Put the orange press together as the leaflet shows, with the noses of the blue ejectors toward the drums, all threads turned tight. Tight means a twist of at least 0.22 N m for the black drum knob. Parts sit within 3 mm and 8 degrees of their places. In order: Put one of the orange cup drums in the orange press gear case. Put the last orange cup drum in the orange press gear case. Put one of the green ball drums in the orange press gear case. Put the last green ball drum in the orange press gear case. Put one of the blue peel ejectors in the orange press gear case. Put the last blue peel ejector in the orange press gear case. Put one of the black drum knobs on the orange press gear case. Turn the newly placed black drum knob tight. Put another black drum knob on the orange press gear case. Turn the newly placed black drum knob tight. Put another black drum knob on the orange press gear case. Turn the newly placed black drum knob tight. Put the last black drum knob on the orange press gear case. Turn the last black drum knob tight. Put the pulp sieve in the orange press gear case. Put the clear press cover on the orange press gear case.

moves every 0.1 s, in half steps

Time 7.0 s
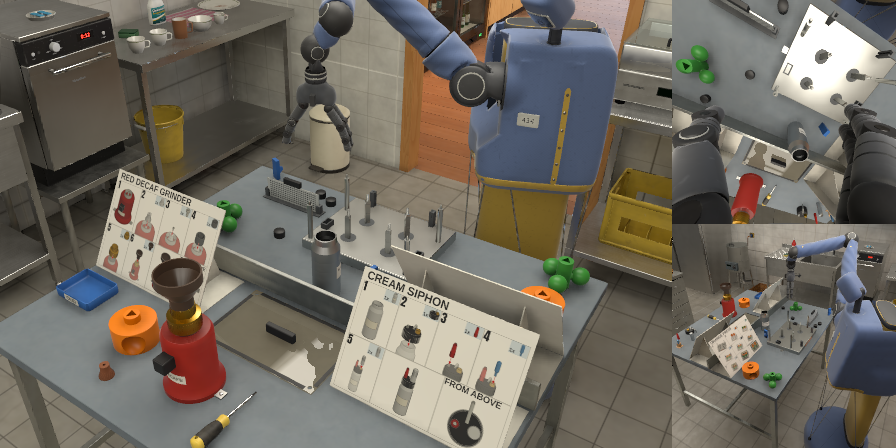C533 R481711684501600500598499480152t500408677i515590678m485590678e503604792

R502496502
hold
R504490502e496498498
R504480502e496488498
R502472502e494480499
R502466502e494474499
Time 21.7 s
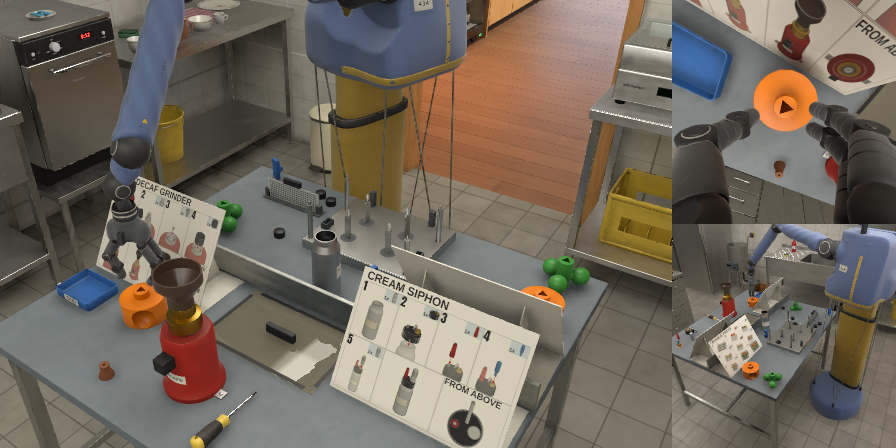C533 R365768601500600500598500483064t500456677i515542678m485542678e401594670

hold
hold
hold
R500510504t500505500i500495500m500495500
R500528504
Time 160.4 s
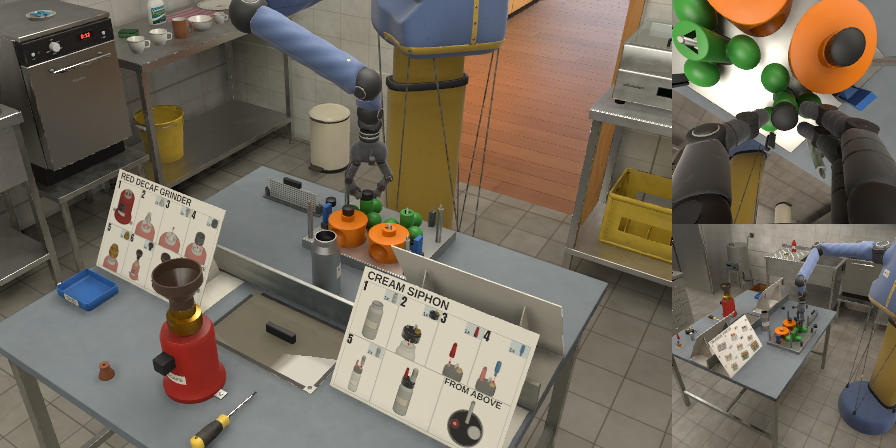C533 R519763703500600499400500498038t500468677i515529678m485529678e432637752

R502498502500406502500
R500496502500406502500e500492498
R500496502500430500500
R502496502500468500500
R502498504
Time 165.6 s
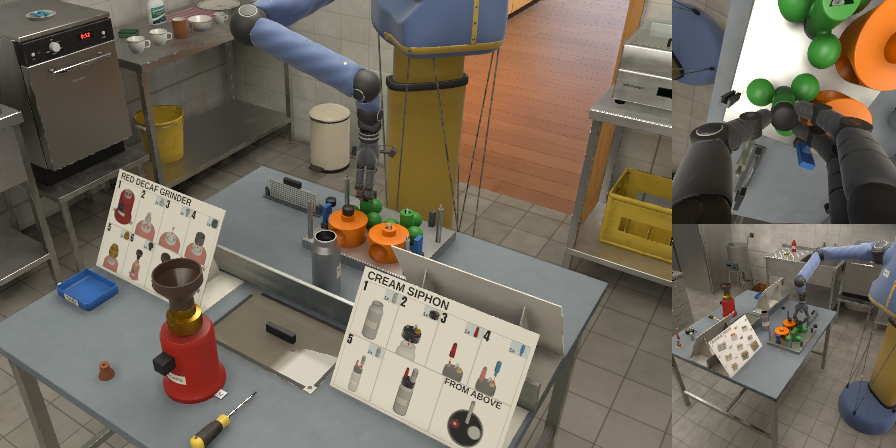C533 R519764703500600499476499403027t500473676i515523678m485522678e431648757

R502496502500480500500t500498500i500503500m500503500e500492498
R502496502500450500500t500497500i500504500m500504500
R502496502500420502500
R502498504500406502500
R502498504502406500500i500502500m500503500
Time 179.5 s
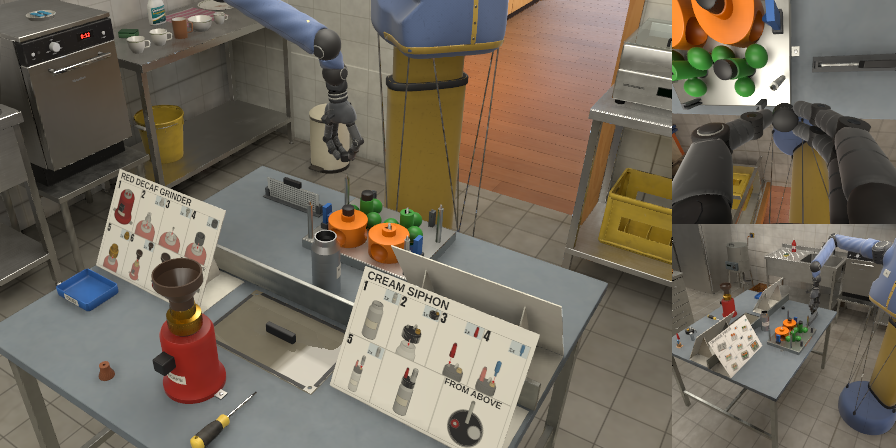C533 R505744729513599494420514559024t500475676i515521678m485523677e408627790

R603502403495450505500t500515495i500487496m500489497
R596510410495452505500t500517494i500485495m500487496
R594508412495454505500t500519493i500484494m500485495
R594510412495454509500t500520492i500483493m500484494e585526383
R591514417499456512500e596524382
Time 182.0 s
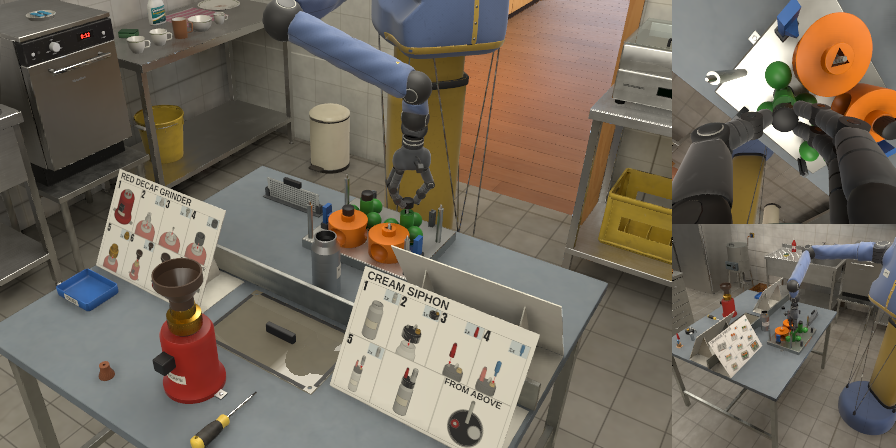C533 R549759682499600499401499485025t500475676i515521678m485523677e459635727

R504506498
R502508502
R502508504
R502508502
R502496502t500515495i500486496m500488496
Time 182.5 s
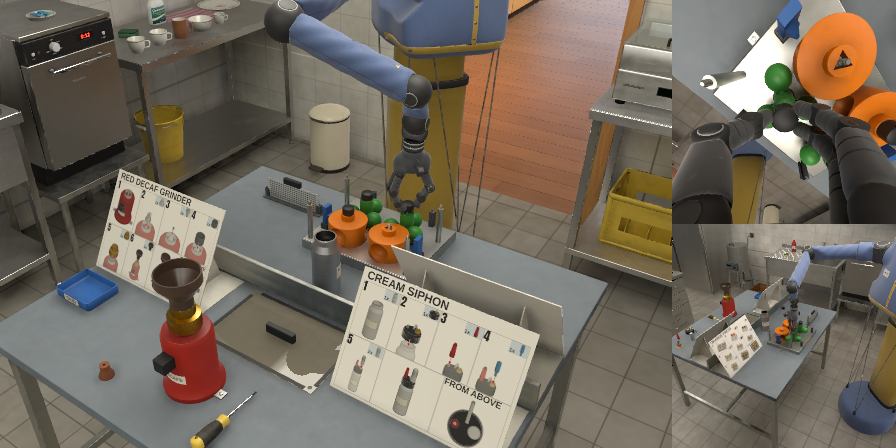C533 R550761682499600499401498485025t500475676i515521678m485523677e460637726

Rt500517494i500485495m500486495
hold
hold
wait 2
Rt500518494i500484494m500485495
R502498502t500520492i500482493m500484494
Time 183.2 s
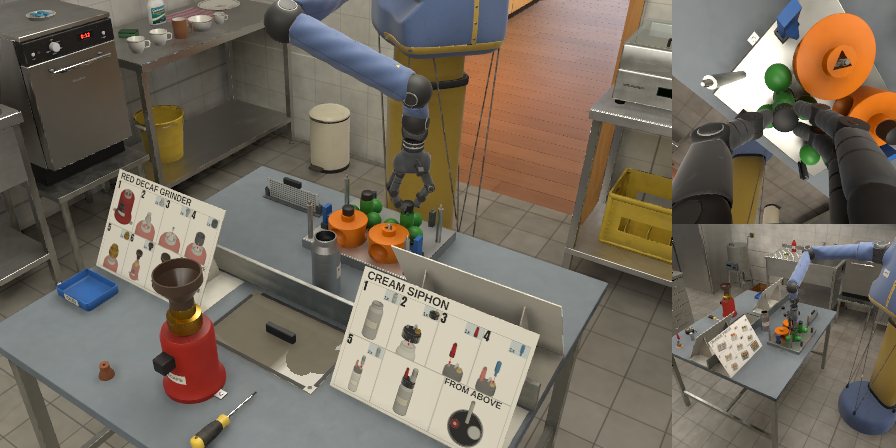C533 R550761682499600499401498485024t500475676i515521678m485523677e460637727

R502500502
R502500502
R502500502
R502500502
R502500502
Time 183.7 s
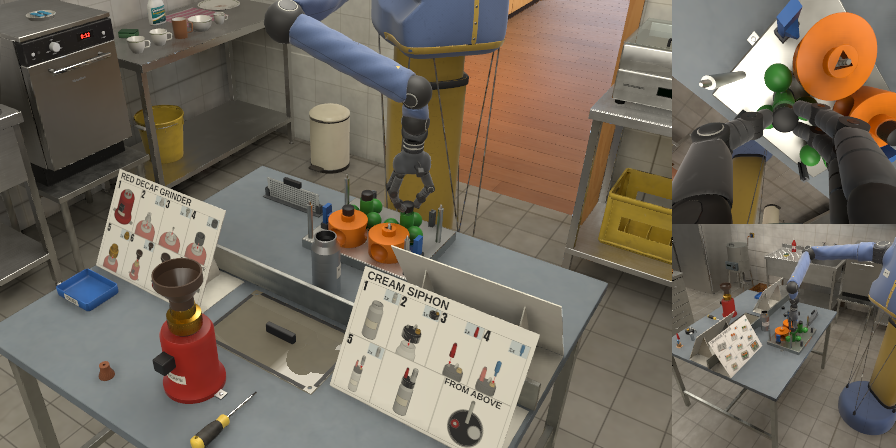C533 R549761682499600499401498485024t500475676i515521678m485523677e460637726

hold
hold
R502500502
hold
hold
R502498502
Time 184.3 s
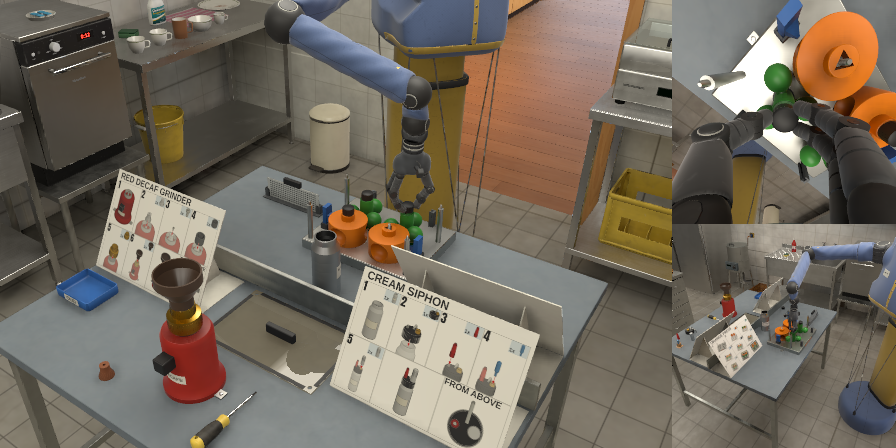C533 R549762682499600499401498485024t500475676i515521678m485523677e460637727

R502500502
hold
hold
R502500502
hold
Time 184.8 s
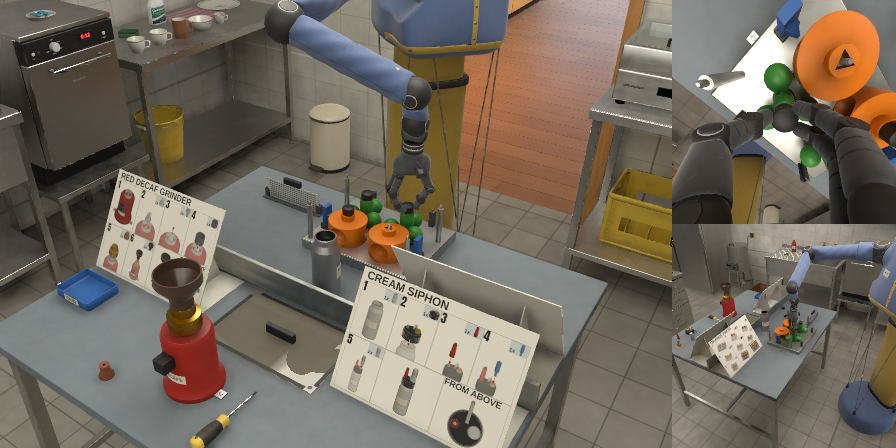C533 R549763682499600500401498485024t500475676i515521678m485523677e460637727

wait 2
R504498500
R504500500
R504502500
hold
R504500500
R502500502
hold
R500500502
hold
R500500504
R502498502
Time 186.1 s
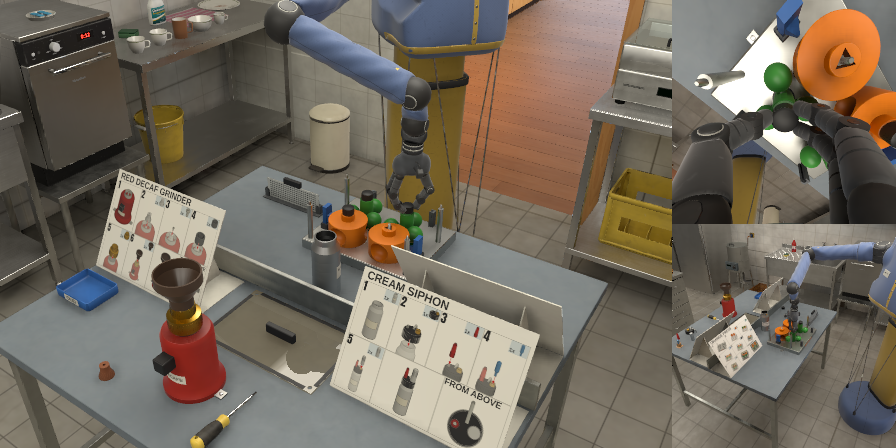C533 R549763682499600499401499485024t500475676i515521678m485523677e459638727

R500496502
R500498504
hold
R500500504
Rt500519494i500483494
R500502504t500518494i500484494m500485495
Rt500519493i500483493m500484494
R504498503
R504498502500500500500i500483494
R502498502
R502494502
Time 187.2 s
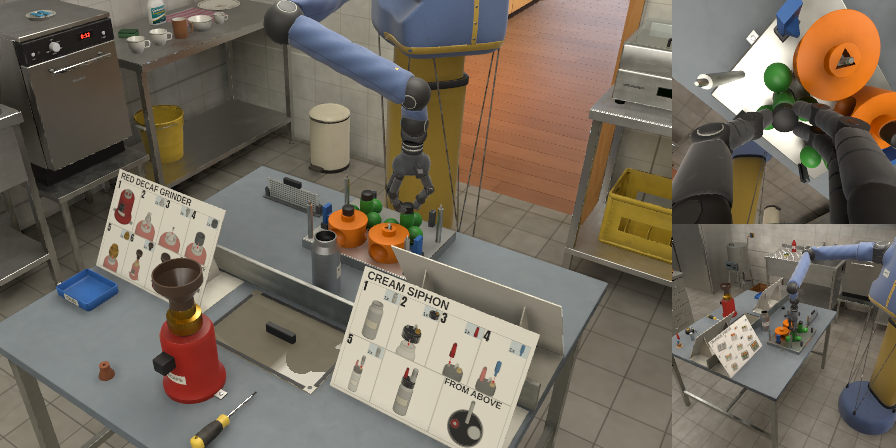C533 R549763682499600499401499485024t500475676i515520678m485523677e459638727

R502496502
R502498502t500514495i500487495m500488496
R502500504t500516495i500486495m500487496
Rt500518494i500484494m500485495
R502502502t500519493i500483494m500484494
hold
R500498502
R502498502
hold
R502500504
hold
R502502504
R500500502
R501498506
R501498506
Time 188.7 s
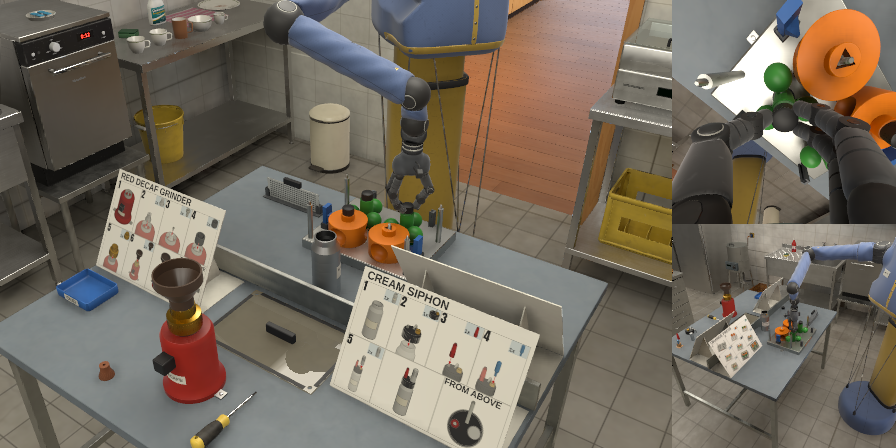C533 R549763682499600499401499485024t500475676i515521678m485523677e459638727

R501496506
R503494506
R502496504
R502498504
R502500504
R502502504t500518494i500484494m500485495
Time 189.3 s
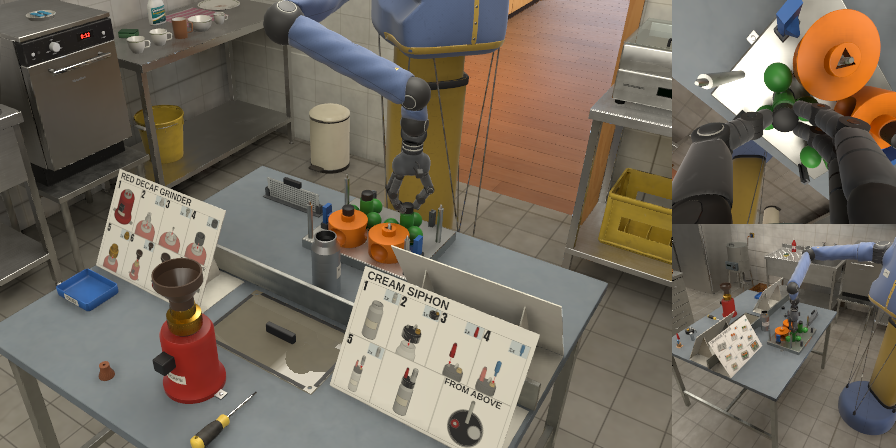C533 R549763682499600499401499485024t500475676i515521678m485523677e459638727

Rt500519493i500483494m500484494
R503502506
R505500505
R503498506
R502498504
R502500502
hold
R502502504
hold
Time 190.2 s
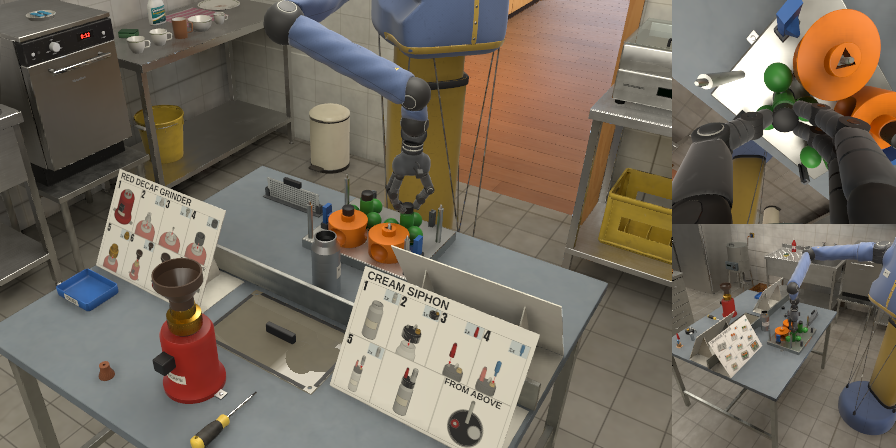C533 R549763682499600499401499485024t500475676i515521678m485523677e459638727

R506498501
R504498502
R502498502
R500500502
hold
R502502502
R504500502
R504498500
R502498500
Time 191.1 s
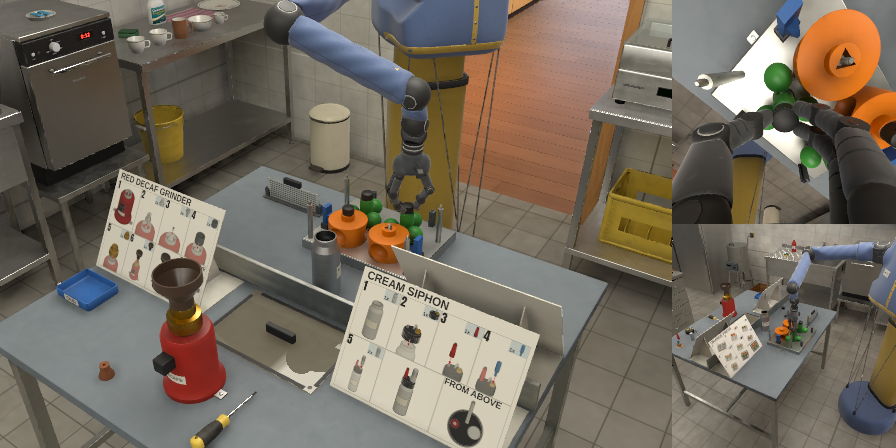C533 R549763682499600499401499485024t500475676i515521678m485523677e459638727

hold
R500500502
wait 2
R502500500
R502498498
hold
R500498502
R500500502
hold
R500502502
R502500502
R500498500
R500498498
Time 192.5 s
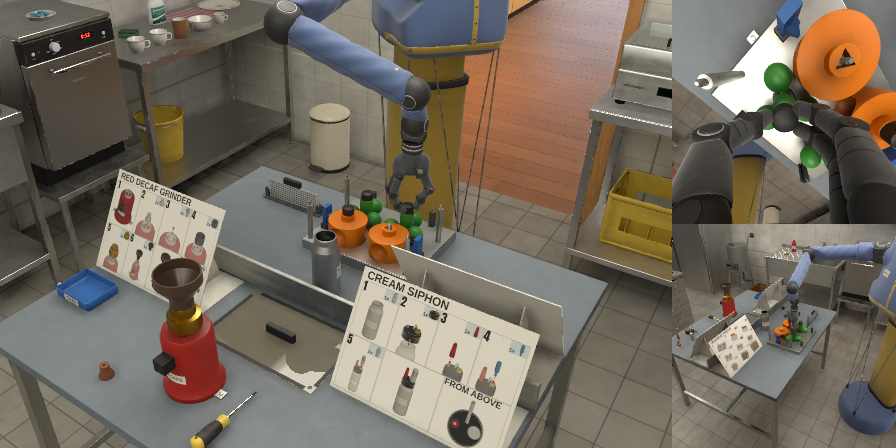C533 R549763682499600499401499485024t500475676i515520678m485523677e459638727

R500496496
R498494498
R500494500
R500496502
R500498502
R500500502
R500502502
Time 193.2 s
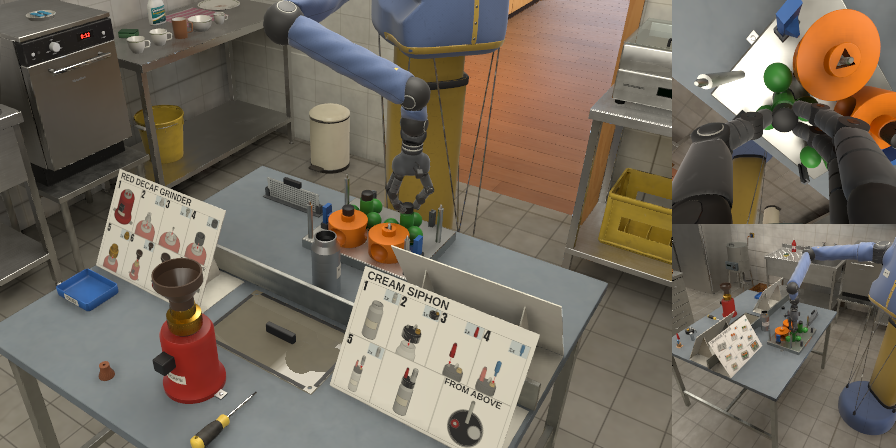C533 R549763682499600499401499485024t500475676i515520678m485522677e459638727

hold
R498500500
R496498500
R498498502
R500498502
R500500502
hold
R500502504
hold
R498498502
R497498504
R497498506
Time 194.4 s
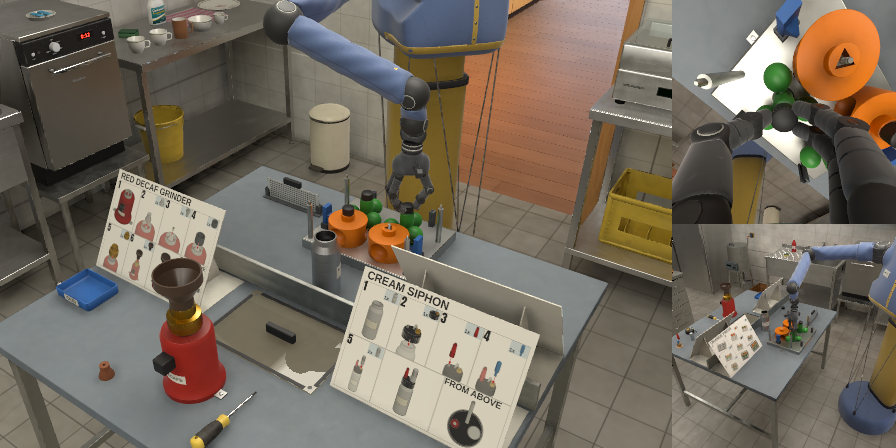C533 R549763682499600499401499485024t500474676i515520678m485522677e458638728

R499496508
R498494504
R498498502
hold
R500500502
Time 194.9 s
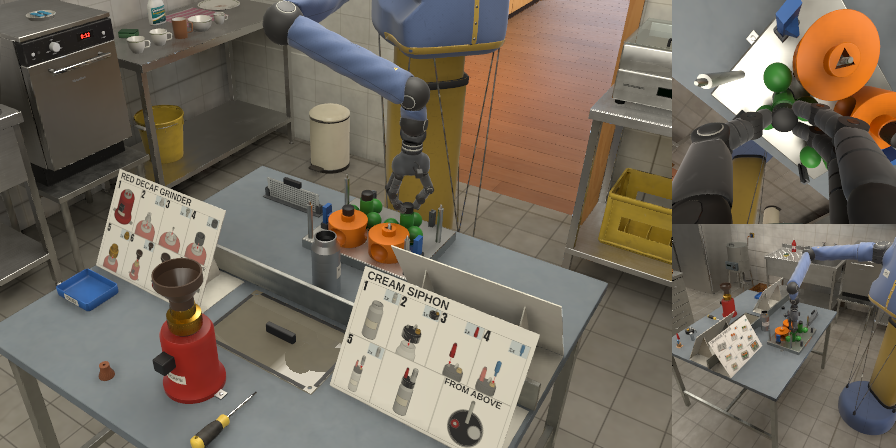C533 R549763682499600499401499485024t500474676i515520678m485522677e458638728

R500502502
R500504502
R498502504
R499500508
R502498504
hold
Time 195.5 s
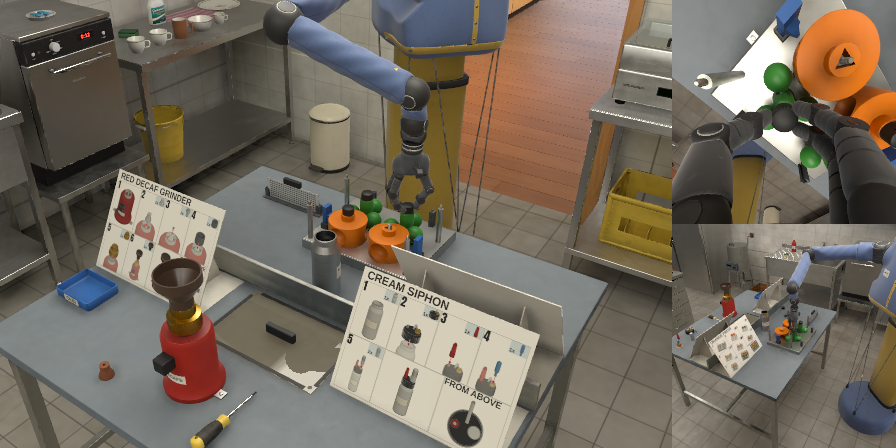C533 R549763682499600499401499485024t500474676i515520678m485522677e459638727

R502500504
hold
R500502504
R502502504
R505498505
R505498507
R505498509
R507496507
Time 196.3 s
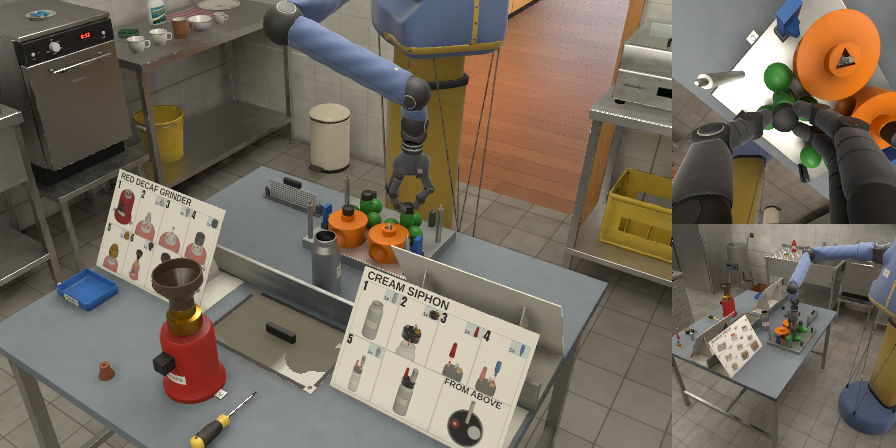C533 R549763682499600499401499485024t500475676i515521678m485522677e459638727

R504496503
R504498502
hold
R502500502
hold
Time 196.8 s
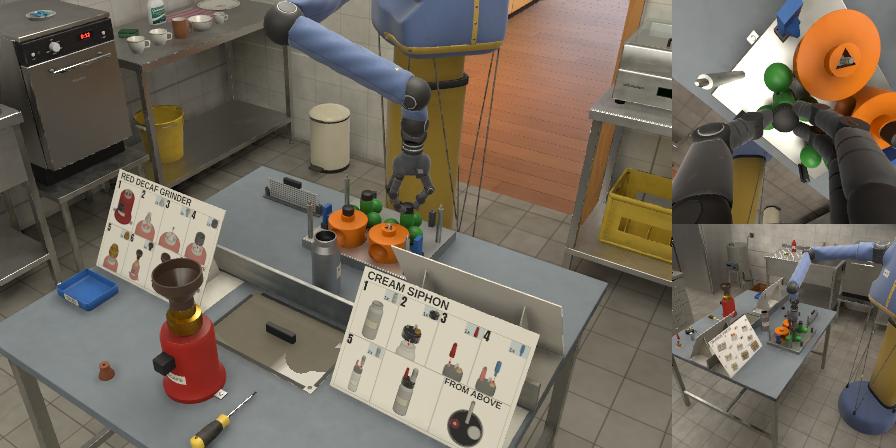C533 R549763682499600499401499485024t500475676i515521678m485523677e459638727

R504502503
R505500505
R508498503
R504498503
R502498502
hold
R500500502
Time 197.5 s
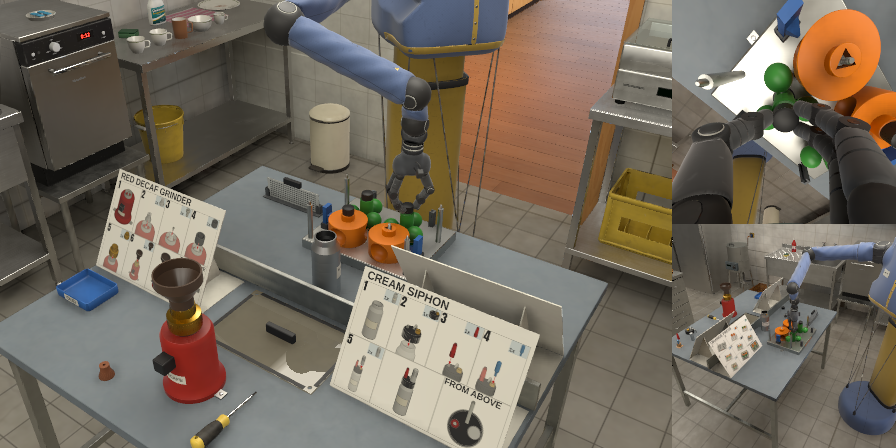C533 R549763682499600499401499485024t500475676i515521678m485523677e459639727

hold
R502500502
R506498501
hold
R508496499
R506494499
R502496502
hold
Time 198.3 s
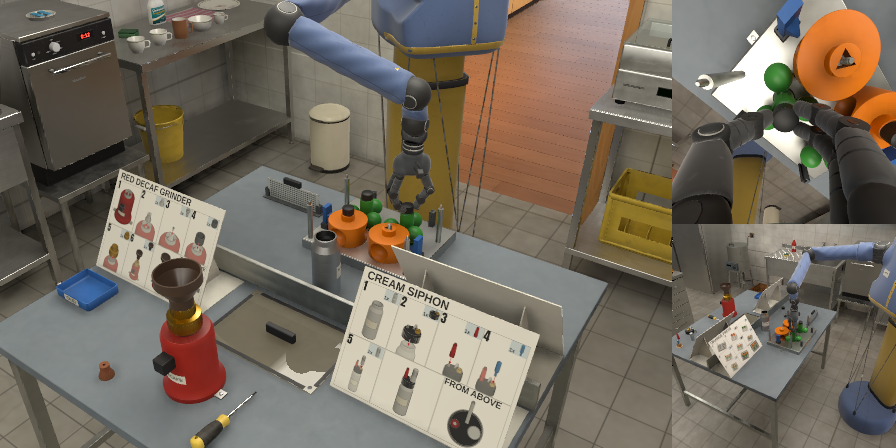C533 R550763682499600499401499485024t500476676i515521678m485523677e459639727

R502498502
R502500502
R502500502
hold
R504498500
R504496498
R502498500
R500498502
R500500502
hold
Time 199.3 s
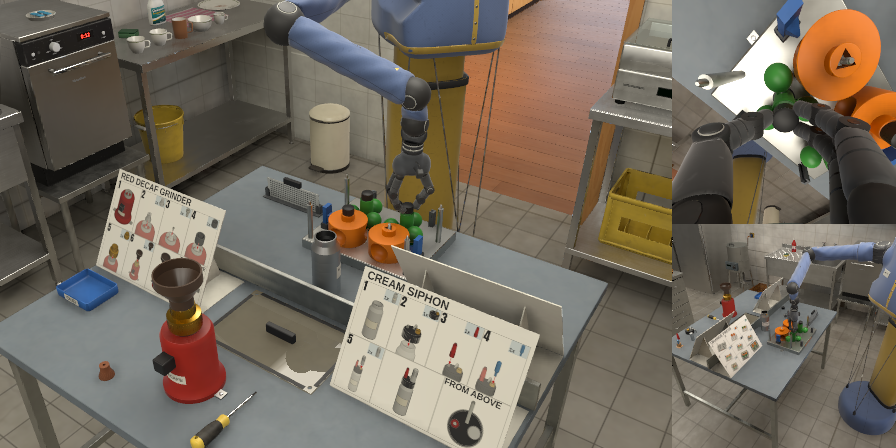C533 R549763682499600499401499485024t500475676i515521678m485523677e459639727

R500502502
R502500500
R500498498
R500498500
R500498502
R500500502
hold
R500502502
R498500500
R500498500
R500498502
hold
R500500502
R500502502
hold
R500500500
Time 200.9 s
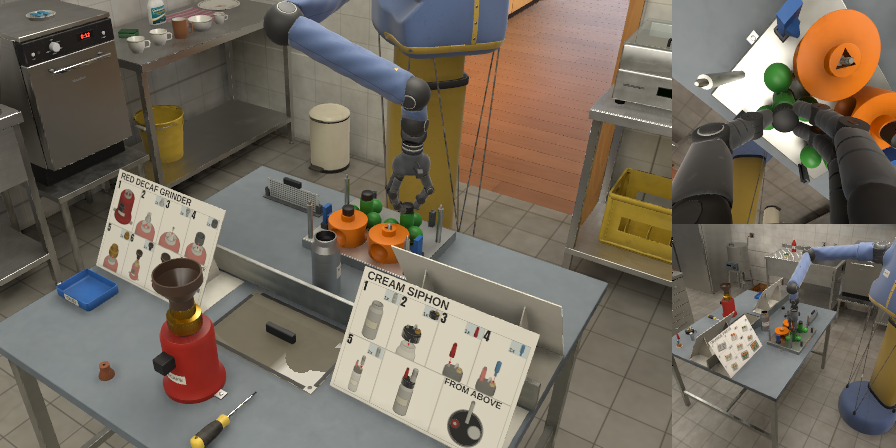C533 R549763682499600499401499485024t500475676i515520678m485523677e459639727

R498498502
hold
R498500504
R498502504
hold
hold
R498502502
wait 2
R502496502500500500500
hold
R500498502
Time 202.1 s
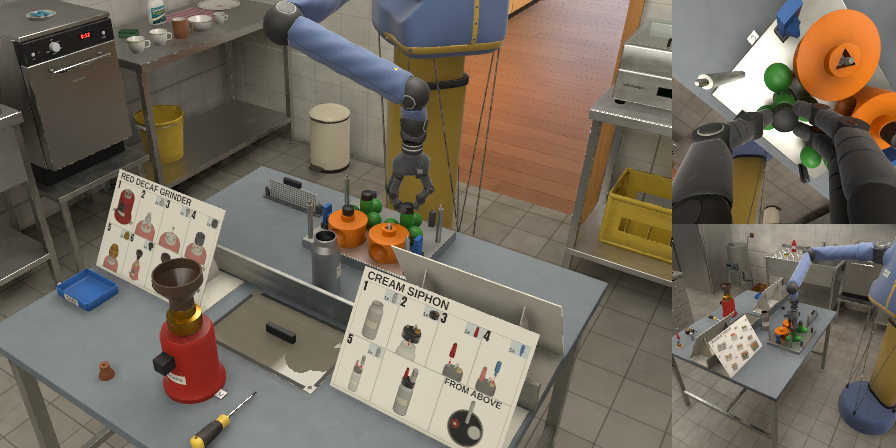C533 R549763682500600499401499485024t500475676i515520678m485523677e459639728

hold
R502496504
hold
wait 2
R500498502500540500500
R498502502500580500500t500514495i500487495m500488496
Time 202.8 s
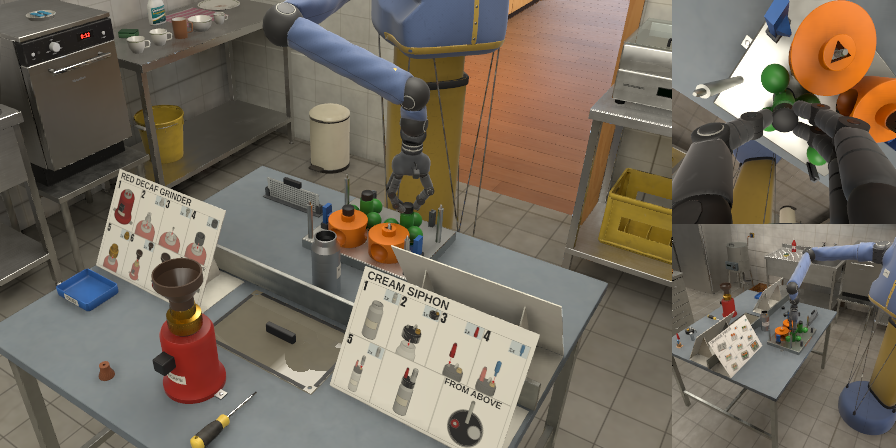C533 R549763682500600499400500505024t500475676i515520678m485523677e458639728

R496502502498596500500t500513496
R497502504498596500500t500515495i500486495m500487496
R498502504498598500500t500518494i500485494m500486495e498514504
R498502504500598502500
R498502504500596500500i500486495
